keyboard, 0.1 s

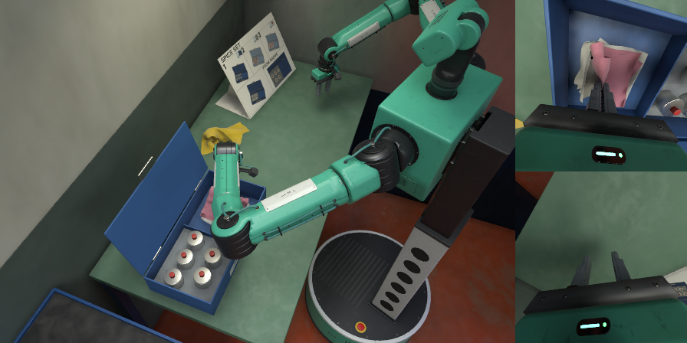R 270 1157 1354, 1 100 -1, -84 0 -55, 38. L -112 1199 842, -3 100 -9, -36 -9 -93, 3. Base. Camera 2135, -1 78 62, 100 1 0

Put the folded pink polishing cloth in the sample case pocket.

L> d2 f7 w4 x3
